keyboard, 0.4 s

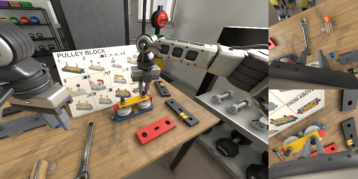R 43 274 365, 0 100 0, 98 0 18, 17. L -209 238 167, 0 100 1, -99 0 15, 32. Base. Head 0 36. Camera 380, 0 58 81, 100 0 0

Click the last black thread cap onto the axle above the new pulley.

R> r7 w1 z15
